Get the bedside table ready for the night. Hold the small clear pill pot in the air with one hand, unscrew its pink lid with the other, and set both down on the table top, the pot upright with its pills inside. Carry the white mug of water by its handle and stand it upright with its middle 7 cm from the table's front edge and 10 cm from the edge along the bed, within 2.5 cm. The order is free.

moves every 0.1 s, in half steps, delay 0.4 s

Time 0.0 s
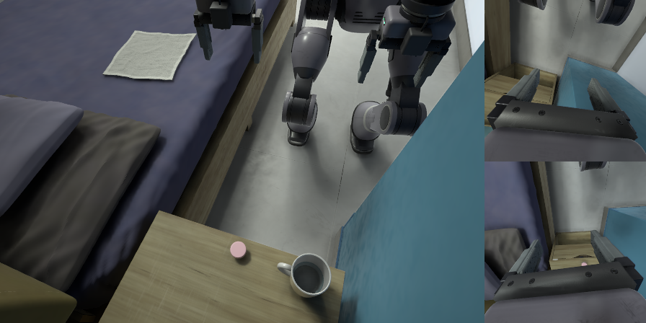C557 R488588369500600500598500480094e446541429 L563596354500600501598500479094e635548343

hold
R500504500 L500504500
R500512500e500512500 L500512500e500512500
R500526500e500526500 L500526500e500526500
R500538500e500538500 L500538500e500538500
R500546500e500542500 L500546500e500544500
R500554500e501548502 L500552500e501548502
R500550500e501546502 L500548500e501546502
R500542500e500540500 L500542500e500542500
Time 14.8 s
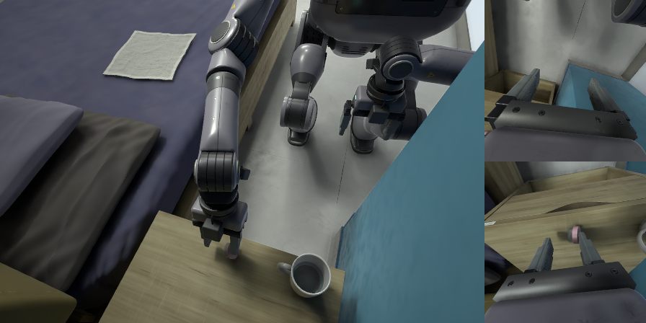C557 R479644287493596473596500472050e487585374 L563638354500600501598500479094e635590343

R507480499503490503500
R510478500505480506500
R510480500509460514500
R513486500511440520500
R514492501513424525500
R516498500514416530500
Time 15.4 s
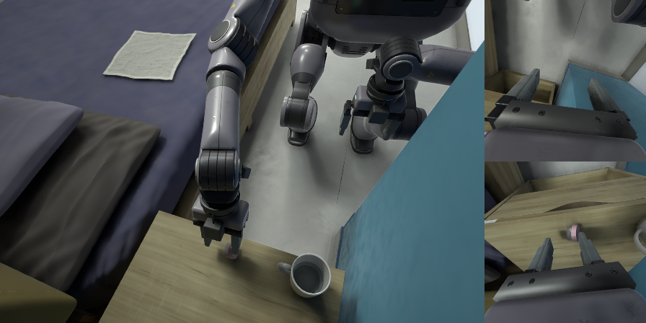C557 R480642287492596474596500473050e487584373 L563638354500600501598500479094e635590343

R516498500514412530500e500494500
R514498501514412530497e493494501
R511498501514414530500
R514500499513414528495
R510504500512428524500
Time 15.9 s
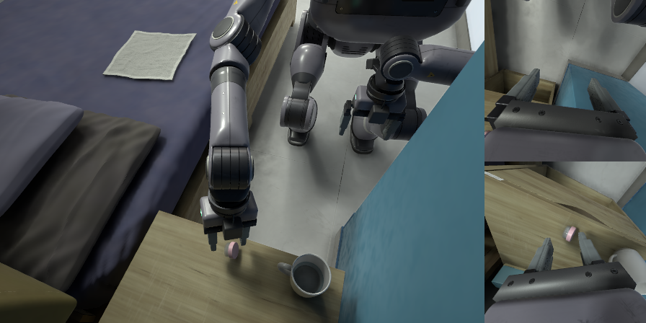C557 R483638287487597477594519529050e489582372 L563638354500600501598500479094e635590343

R507510499508446519500
R504510499505468512500
R502508499502484506500
R502506499
hold
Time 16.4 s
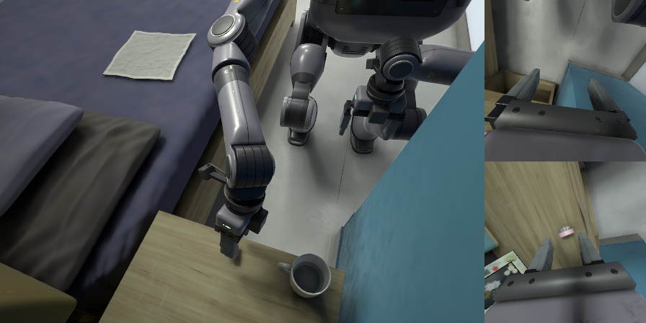C557 R486638287481595475541531586045e487582373 L563638354500600501598500479094e635590343

hold
hold
R499504498
R497508497
R496518495500502503500
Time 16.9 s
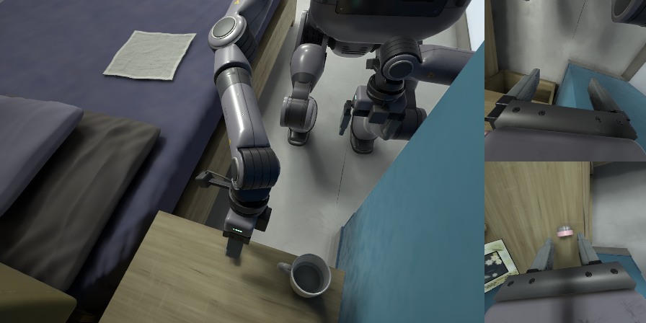C557 R487640287479594474525531592045e487583373 L563638354500600501598500479094e635590343

R495524494
R496528493500502503500
R495526494500502503500
R498520494
R496514495
R497506497501500502500
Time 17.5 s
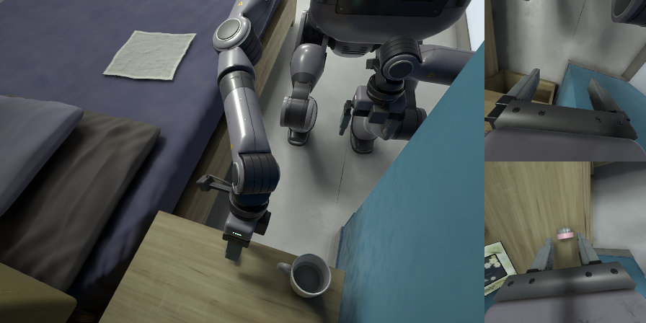C557 R487643286478594474526531591045e490583372 L563638354500600501598500479094e635590343

R500502500
hold
R500500500500500500475
hold
hold
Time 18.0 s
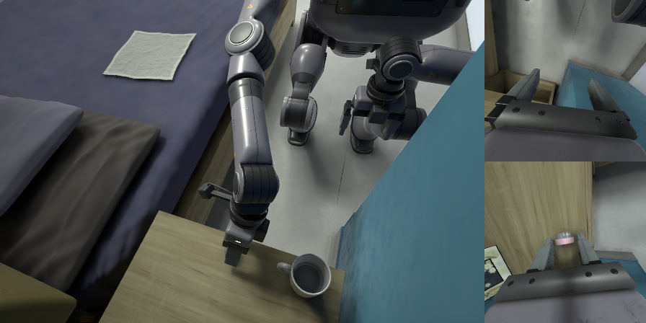C557 R486648285477594475526531591045e496584370 L563638354500600501598500479094e635590343

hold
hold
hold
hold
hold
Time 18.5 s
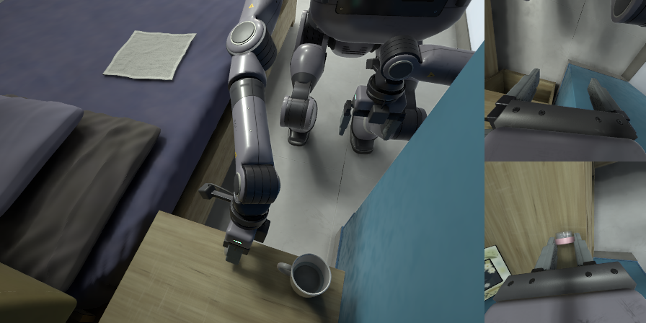C557 R486648285476594475526531591034e497584370 L563638354500600501598500479094e635590343

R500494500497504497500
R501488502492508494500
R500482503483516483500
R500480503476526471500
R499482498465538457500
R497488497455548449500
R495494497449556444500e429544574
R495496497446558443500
